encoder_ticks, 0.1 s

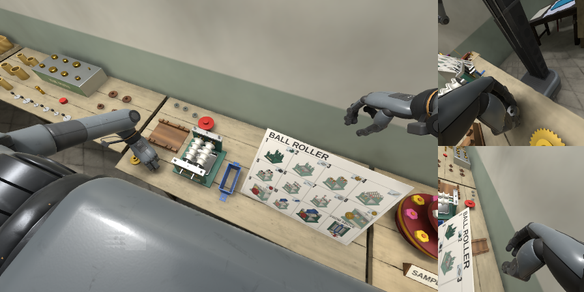R joints 18 64 -14 129 67 -72 10, 521 -215 1148, 0 -1 -100, 78 62 0, 21, tips 17 28 123, 25 66 125, 6 65 125, -13 40 67. L joints -3 70 -32 90 106 -69 -117, 302 424 819, 0 0 -100, 34 94 0, 20, tips 17 -28 123, 25 -65 125, 6 -64 124, -13 -41 62. Torso joints 809. Base. Head 22 60. Camera 112 25 1547, 46 18 -87, 37 -93 0
2253,2780,1885,3512,2810,1234,2157,21,17,28,123,25,66,125,6,65,125,-13,40,67,2013,2850,1688,3069,3254,1257,716,20,17,-28,123,25,-65,125,6,-64,124,-13,-41,62,809,0,0,2048,2295,2733

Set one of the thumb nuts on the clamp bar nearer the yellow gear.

2253,2780,1884,3512,2809,1234,2157,21,17,28,123,25,66,125,6,65,125,-13,40,66,2011,2852,1689,3072,3255,1258,717,5,18,-38,121,24,-58,124,6,-61,123,-13,-41,59,809,0,0,2048,2295,2733
